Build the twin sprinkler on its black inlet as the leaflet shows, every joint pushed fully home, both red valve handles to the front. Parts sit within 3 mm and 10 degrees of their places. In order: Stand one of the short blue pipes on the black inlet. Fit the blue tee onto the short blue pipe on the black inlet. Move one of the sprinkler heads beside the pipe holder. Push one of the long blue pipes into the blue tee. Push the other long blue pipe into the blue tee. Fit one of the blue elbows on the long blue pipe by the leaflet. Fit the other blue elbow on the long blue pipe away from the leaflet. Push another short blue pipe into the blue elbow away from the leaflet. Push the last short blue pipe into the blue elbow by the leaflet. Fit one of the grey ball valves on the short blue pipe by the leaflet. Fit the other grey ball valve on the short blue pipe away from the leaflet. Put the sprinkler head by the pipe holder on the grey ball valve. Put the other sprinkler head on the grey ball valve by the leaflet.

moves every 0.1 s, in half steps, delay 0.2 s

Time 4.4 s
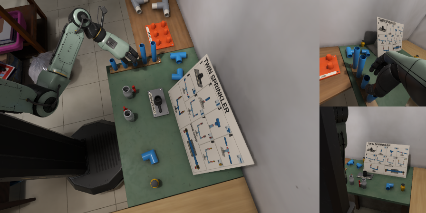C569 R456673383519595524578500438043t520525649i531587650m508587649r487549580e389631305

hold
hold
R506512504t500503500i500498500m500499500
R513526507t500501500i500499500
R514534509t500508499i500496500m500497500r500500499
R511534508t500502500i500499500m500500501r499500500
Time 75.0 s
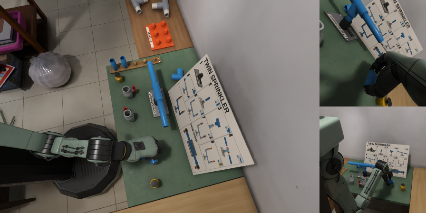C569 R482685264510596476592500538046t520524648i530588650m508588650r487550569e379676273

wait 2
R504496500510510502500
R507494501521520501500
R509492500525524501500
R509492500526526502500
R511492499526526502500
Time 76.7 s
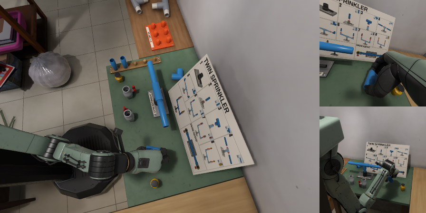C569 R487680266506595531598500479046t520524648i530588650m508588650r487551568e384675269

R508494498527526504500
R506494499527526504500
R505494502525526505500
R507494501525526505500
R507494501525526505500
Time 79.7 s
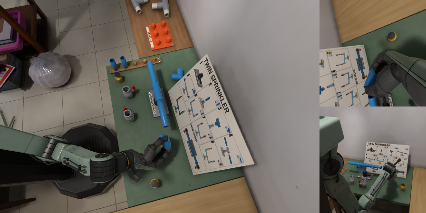C569 R500669272572521566510591460046t520523648i531588650m508588650r487551568e382675269

R508494507526522511500
R505494509525522510500
R504494512523522510500
R500494518518516509500
R498496521511508503500
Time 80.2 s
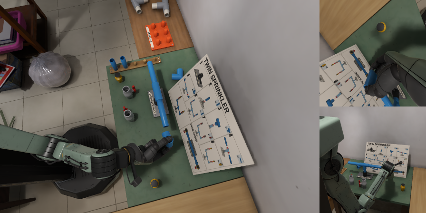C569 R502667273584514552494598483046t520523648i531588650m508588650r487551568e383675270

R497500515505504502500
hold
R500498500
hold
hold
hold
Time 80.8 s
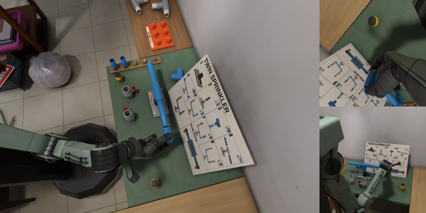C569 R502667277587513548490599491046t520523648i531588650m508588650r487551568e382675271

R501502502504500498500
R502502504505500497500
R502502504504500495500
R502502504503502496500
R499502507
R497500511
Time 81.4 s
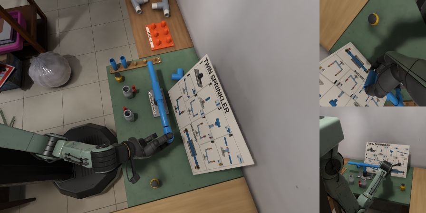C569 R502667277587510548492600494046t520523648i531588650m508588650r487551568e381675271

R497500511
R497500513
hold
R499500503
hold
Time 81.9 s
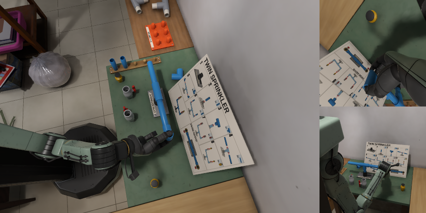C569 R502667280588509547493600494046t520523648i531588650m508588650r487551568e380676272

hold
hold
R500500509t501522496i498488497m500486495r500500501
R498500517t502532492i498483496m500481493
R497500520t502533491i498482495
R497500520t502535491m499480493r500500499
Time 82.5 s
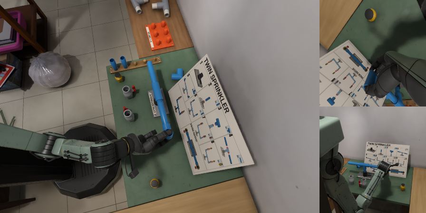C569 R502667281588509547493600494045t520523649i531588650m508588649r487551568e380676272

R497500520
R497500520500498500500i498482496
R497500524
R496500527
R496500522
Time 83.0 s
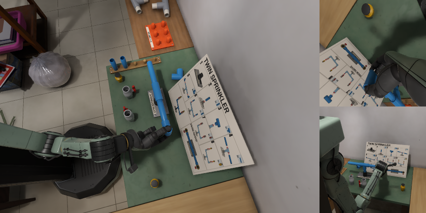C569 R501667285588509547493600495045t521524649i531587650m508587649r487551567e379676273

R498500517
hold
hold
hold
R501500506t499518497i499491498m500490497
R502500499t499500500i500499500m500499500
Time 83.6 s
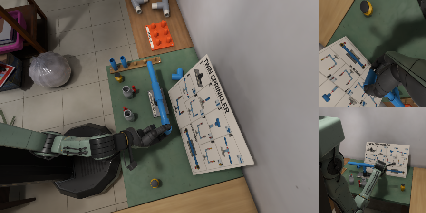C569 R500667287588509547493600494045t522524649i531588650m508587649r487551567e378676274

R503500501t500499500i500501500m500501500
hold
Rt500499500i500501500m500501500
R502500499i500501500
Rt499495500i500505500m500504500r500500501
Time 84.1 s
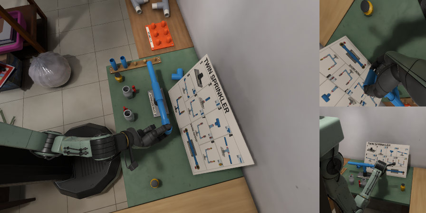C569 R501667287587509548493600495049t523522649i532590650m508589649r487551567e379676274

Rt498491500i499509500m500509500r500498506
Rt497487500i499511500m500512500
Rt497489500i499509500m500510501r500499506
R499500503t498495500r500499506
Rm500502500r500499506
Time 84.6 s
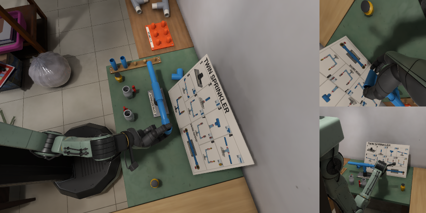C569 R501667286587509548493600495070t520511649i531600650m508600649r487549573e379676274

Rt500501500
hold
Rr500500501
hold
R496498497t500499500i500502500m500502500
R478496489
R459494481499498498500
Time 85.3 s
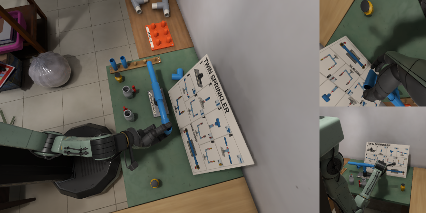C569 R501667287587509548493600495075t519509649i530603650m508603650r487548580e379676274

R450486490495494496500
R450476508489490492500
R461466534483482489500
R471460553479478486500
R481458564477476485500
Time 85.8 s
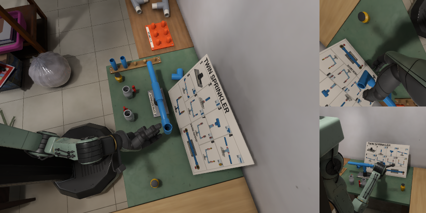C569 R490663285586508551496599490078t519508649i530605650m509605650r487548580e371678274

R486460568475476486500
R490460568475476486500
R494464571473476487500
R500468570473476487500
R504470570473478487500
